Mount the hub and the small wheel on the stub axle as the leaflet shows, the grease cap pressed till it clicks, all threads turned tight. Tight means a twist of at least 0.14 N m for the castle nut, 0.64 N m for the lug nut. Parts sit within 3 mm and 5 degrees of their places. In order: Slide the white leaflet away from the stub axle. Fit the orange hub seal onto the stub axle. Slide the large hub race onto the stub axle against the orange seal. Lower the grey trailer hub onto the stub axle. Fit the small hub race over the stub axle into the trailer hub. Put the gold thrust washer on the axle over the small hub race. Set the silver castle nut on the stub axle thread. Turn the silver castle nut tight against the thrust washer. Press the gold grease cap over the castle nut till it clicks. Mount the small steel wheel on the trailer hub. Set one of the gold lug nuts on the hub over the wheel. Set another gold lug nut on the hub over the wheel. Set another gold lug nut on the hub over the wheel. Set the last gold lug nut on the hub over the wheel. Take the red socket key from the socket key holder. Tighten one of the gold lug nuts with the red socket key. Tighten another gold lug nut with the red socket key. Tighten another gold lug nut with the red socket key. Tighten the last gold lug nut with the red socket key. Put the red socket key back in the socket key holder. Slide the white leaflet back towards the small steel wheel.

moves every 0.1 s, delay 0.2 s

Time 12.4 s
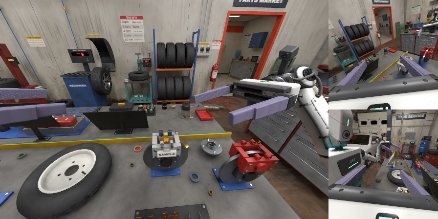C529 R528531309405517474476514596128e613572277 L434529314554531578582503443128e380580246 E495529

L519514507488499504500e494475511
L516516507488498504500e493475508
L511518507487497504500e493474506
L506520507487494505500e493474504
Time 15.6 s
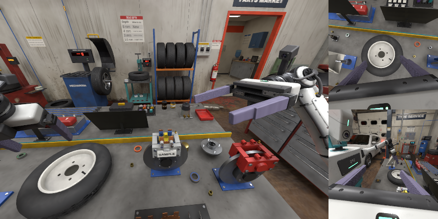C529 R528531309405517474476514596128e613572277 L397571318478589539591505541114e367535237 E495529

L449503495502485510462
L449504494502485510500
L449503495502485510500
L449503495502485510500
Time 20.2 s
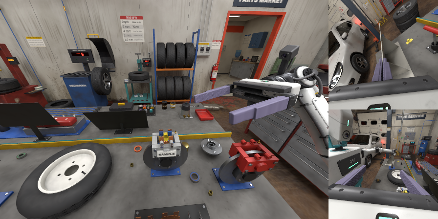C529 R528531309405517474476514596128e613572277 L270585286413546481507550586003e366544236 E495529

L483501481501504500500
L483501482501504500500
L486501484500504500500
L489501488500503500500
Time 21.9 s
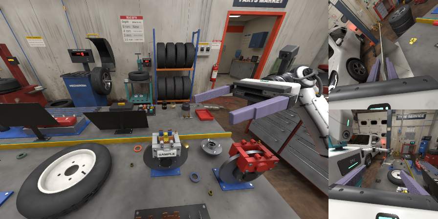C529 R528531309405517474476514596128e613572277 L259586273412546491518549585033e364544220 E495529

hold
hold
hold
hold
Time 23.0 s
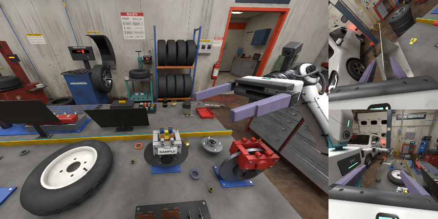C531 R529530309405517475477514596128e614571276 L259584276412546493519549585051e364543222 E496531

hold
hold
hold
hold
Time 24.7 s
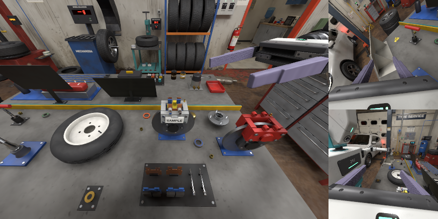C543 R535525309403517482484514598128e617566270 L300576304416553510538546580072e363538223 E500543

L551515524501509493500
L551514524501509493500
L552514524500509494500
L552513523500509494500
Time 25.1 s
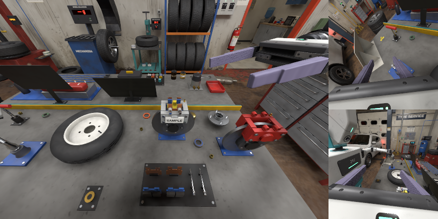C543 R535525309403517482484514598128e617566270 L322583315423560521552541575072e363538226 E500543

L551513524501509493500
Re500500500 L552512524501509493500e503498520
L552511523500509494500e504497523
L552510523501509494500e505498524
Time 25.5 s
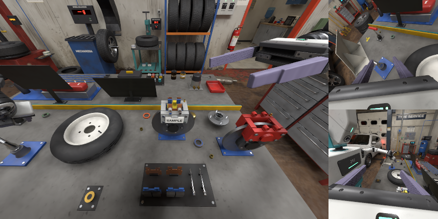C543 R535525309403517482484514598128e617566270 L345589326432567532566535567072e364538233 E500543

L553511523500509494500
L553508523500509494500
L553507523499509494500
L553506523498509494500
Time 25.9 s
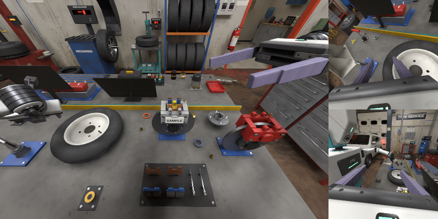C543 R535526309403517482484514598128e617566270 L372594337445572542578528556072e367538247 E500543

L553504523498509494500e514497532
L552502522498509494500e516496533
L553502522497509495500e518498532
L553504522497509495500e520500532
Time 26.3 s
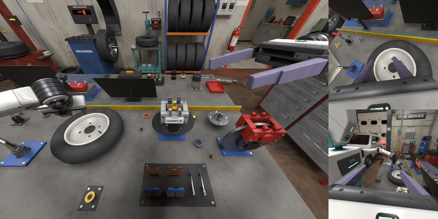C543 R535526309403517482484514598128e617566269 L395596347457578546587522544072e373538262 E500543

L553505522497508494500e522501531
L552509521497508494500e523502529
L552512521497509495500e525503527
L551517520498509495500e526506525
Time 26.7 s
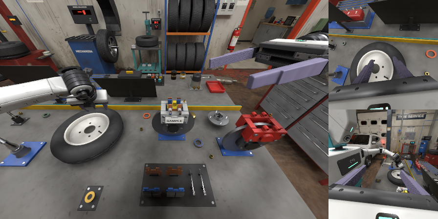C543 R535526309403517482484514598128e617566270 L419598357470583546593517532072e383538276 E500543

L550521520498509495500
L548523520497509495500
L548525519497509494500
L548525519498509494500
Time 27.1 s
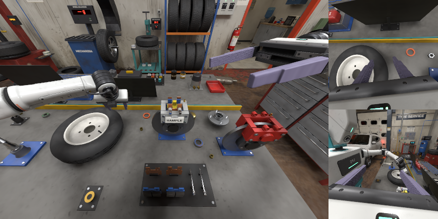C543 R535525309403517482484514598128e617566270 L441607366482587545598511518072e396541287 E500543

L547525519498509495500
L544526518498509495500
L538527518498508495500
L526529517499505497500
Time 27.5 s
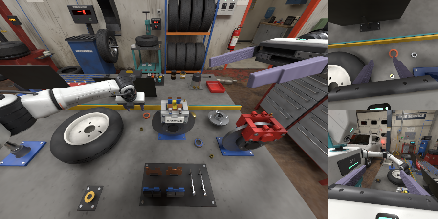C543 R535525309403517482484514598128e617566270 L462618374495590543600504504072e411548294 E500543

L514529516
L505524512501501499500
L500516509
L498508504
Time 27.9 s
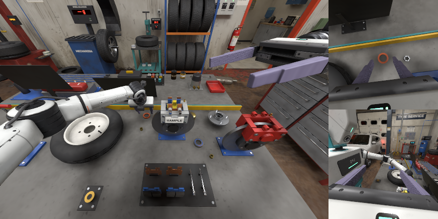C543 R535525309403517482484514598128e617566270 L470629380499591542600501500072e421553297 E500543

hold
L499500500
hold
hold
hold
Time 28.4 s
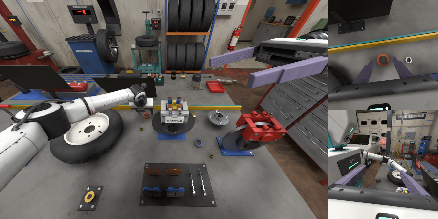C543 R535525309403517482484514598128e617566270 L470632382500591542600500499072e423555297 E500543

hold
L500503502
L500508504
L500513506
L499515507
L499513506
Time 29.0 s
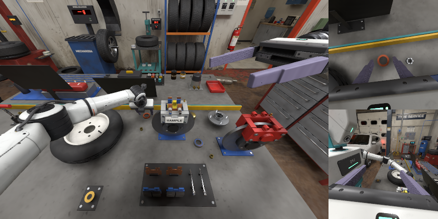C543 R535525309403517482484514598128e617566270 L470635384500591542600500499072e425557297 E500543

L500509504
L500505502
L500501501
hold
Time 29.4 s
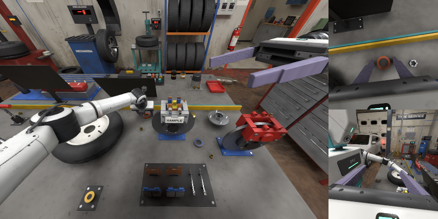C543 R535525309403517482484514598128e617566270 L469640385500591542600500499072e428559297 E500543

hold
hold
L500500500
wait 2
L500500500500500500460
L500500500500500500460
L500500500500500500460
hold
L500500500500500500460
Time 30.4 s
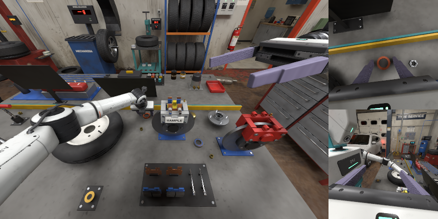C543 R535525309403517482484514598128e617566270 L469640386500591542600500499062e428559297 E500543

L500500500500500500490
L500500500500500500490
L500500500500500500490
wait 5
L500494499
L500486497
L497474494
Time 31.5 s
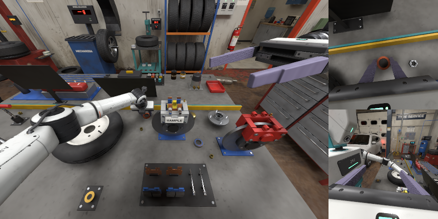C543 R535525309403517482484514598128e617566270 L469639385500591542600500499049e428559297 E500543

L493466491499499500500
L479466487499496500500
L465472483500492500500e461480491
L457477481500491500500e459483487
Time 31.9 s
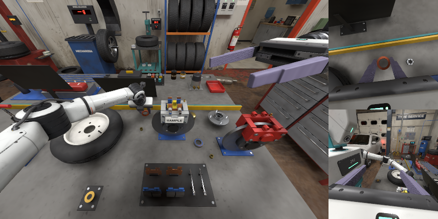C543 R535525309403517482484514598128e617566270 L468629383500591543600500500049e422554297 E500543

L455479480499491500500
L454481481499490500500
L453482481499490500500
L452484480499491500500
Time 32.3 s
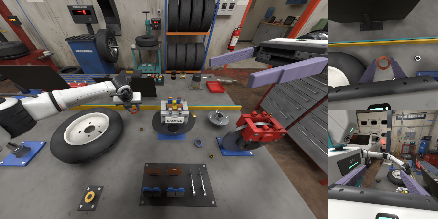C543 R535525309403517482484514598128e617566270 L451618375495590543599500512049e404547291 E500543

L452487480499491500500
L452491480499490500500
L451494480500490500500
L451497479500491500500
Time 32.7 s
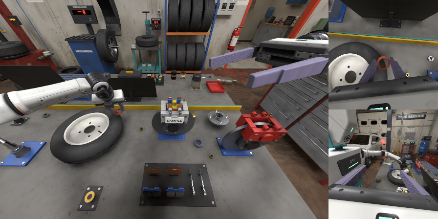C543 R535525309403517482484514598128e617566270 L430611366489591541596500526049e389544281 E500543

L451499479499491500500
L451499479499491500500e480493473
L451498479500490501500
L451496479500490500500
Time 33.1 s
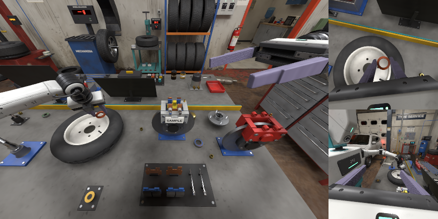C543 R535525309403517482484514598128e617566270 L405609356483591538591500542049e375541265 E500543

L451495479500491500500
L451493479500491500500
L452492479499490501500
L452491480499490501500
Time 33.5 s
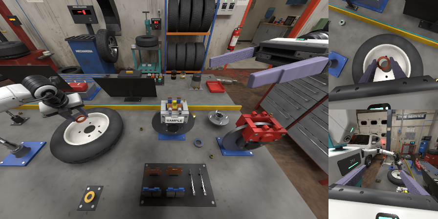C543 R535525309403517482484514598128e617566270 L386607348478591536585499553049e370540255 E500543

L452490480500491500500
L452489479500491500500
L452489479500490500500
L452489480500490501500
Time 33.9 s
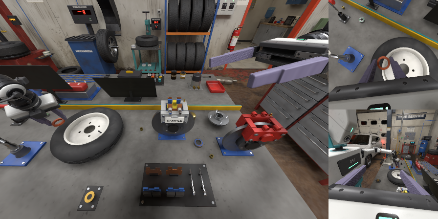C543 R535525309403517482484514598128e617566270 L362603337473591532575500566049e365539241 E500543

L453490480500491501500
L453489479500491500500
L452489479500490500500
L452489479500490501500
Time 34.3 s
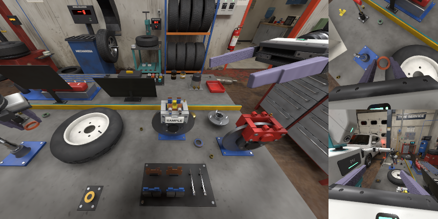C543 R535525309403517482484514598128e617566270 L341598328468591527565500576049e364538234 E500543

L454491480500491501500
L462500484500493501500
L472510488500495500500
L485514494500497501500
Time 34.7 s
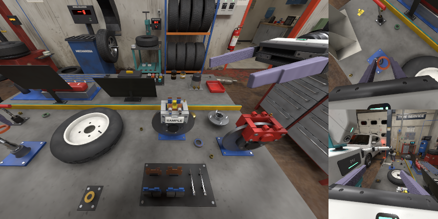C543 R535525309403517482484514598128e617566270 L320594319465591523554500584049e363538231 E500543

L496513498
L501508500
hold
L500500500
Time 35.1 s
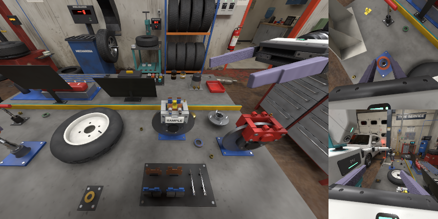C543 R535525309403517482484514598128e617566270 L315600316463591521550500586049e363538231 E500543

hold
hold
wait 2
L501506500
L501513499
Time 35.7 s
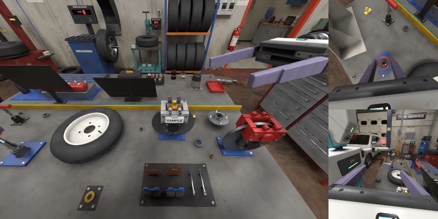C543 R535525309403517482484514598128e617566270 L315600316463591521550500586049e363538231 E500543

L500522499
L500529500
L500533501
L500533500
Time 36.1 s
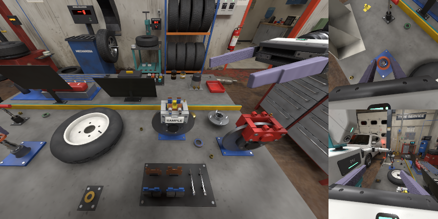C543 R535525309403517482484514598128e617566270 L315607316463591521550500586049e363538231 E500543

L500530499
L500526500
L500520500
L500515500
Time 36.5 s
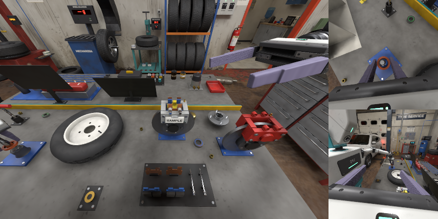C543 R535525309403517482484514598128e617566270 L315621316463591521550500586049e364540233 E500543

L501511500
L501512500500500499500
hold
L501512500
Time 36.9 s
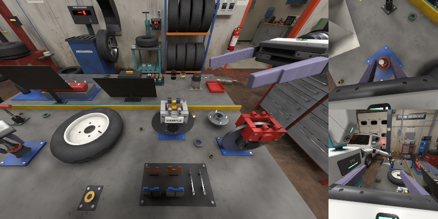C543 R535525309403517482484513598128e616566270 L314626317463590522550499587049e363542235 E500543

hold
hold
L501504500
L501501500499500499511
L501500500
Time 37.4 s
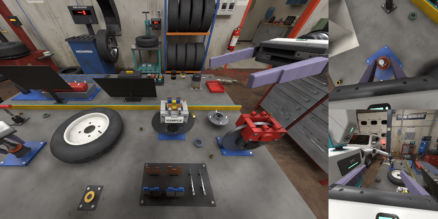C543 R535525309403517482484514598128e617566270 L315626317463590522550499586049e363542235 E500543

hold
hold
hold
hold
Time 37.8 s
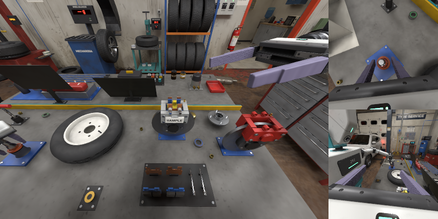C543 R535525309403517482484514598128e617566270 L315626316464591521550500586060e364542235 E500543

L499495501
L498492501
L497491500
L498492500
L499494501
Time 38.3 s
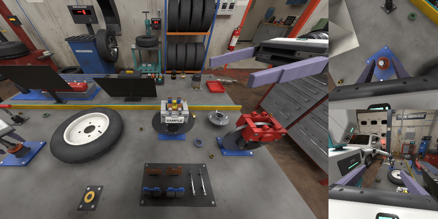C543 R535525309403517482484514598128e617566270 L315624317464591521550500587060e364541234 E500543

hold
L500500500
L500501500500500500479
hold
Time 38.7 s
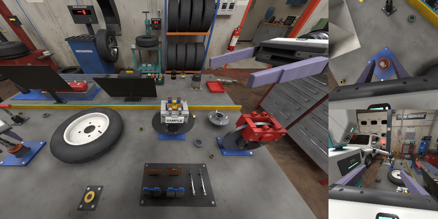C543 R535525309403517482484514598128e617566270 L314622317464591521550500586060e364541234 E500543

hold
L500500500
hold
hold
hold
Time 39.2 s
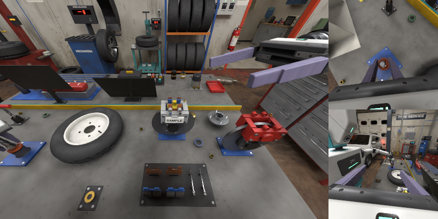C543 R535525309403517482484514598128e617566270 L314622317464591521550500586039e364541234 E500543

L500503500
L500506500
L500507500
L500507500
L500508500
L500510499
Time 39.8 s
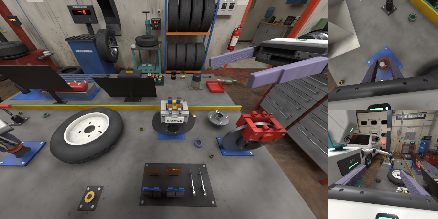C543 R535525309403517482484514598128e617566270 L314624317464591521550500587039e364542235 E500543

L500514499
L500517499
hold
hold
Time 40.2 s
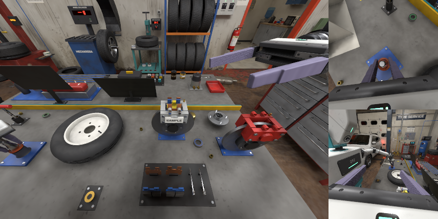C543 R535525309403517482484514598128e616566270 L314625317463590522550499587039e363542236 E500543

L500515500
hold
hold
L500506500
L500498500
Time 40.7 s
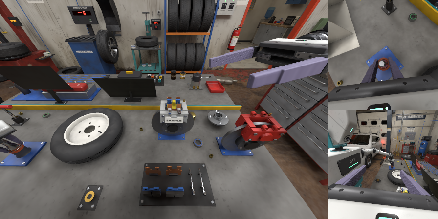C543 R535526309403517482484513598128e616566270 L313626317463590522550500587039e363542236 E500543

L500487500
L500475500
L501461500
L503453500500501500500
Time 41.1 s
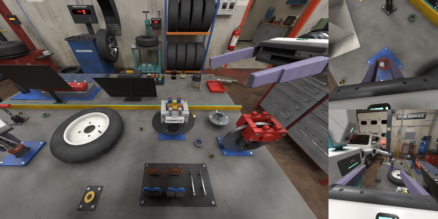C543 R535525309403517482484514598128e617566270 L314622317464591521550500586039e364541235 E500543

L513455500500503500500
L526463500500505501535
L541479501500508501500
L553494502501511500500
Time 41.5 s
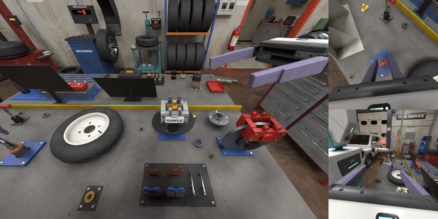C543 R535525309403517482484514598128e617566270 L319603317464591523553500585039e363538230 E500543

L559503502501512500500
L561506502501512500500
L562508502500512500500
L563508501500513500500
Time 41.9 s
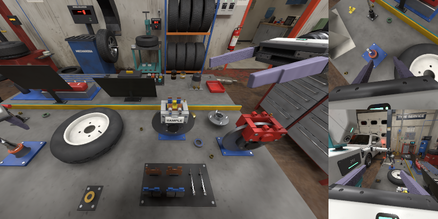C543 R535525309403517482484514598128e617566270 L342600318467590530566500575074e363537223 E500543

L562508501501513500500
L562507501501512500500
L562507501500512500500
L562506502500512500500
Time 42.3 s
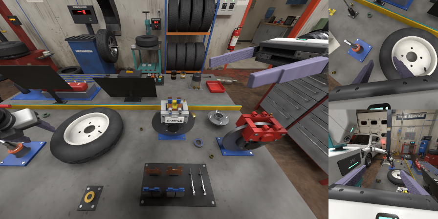C543 R535525309403517482484514598128e617566270 L369603318472589537579500561074e363536222 E500543

L562505502501512500500
L562505501501513500500e503507528
L562505500501513500500e505506534
L561505500501512500500
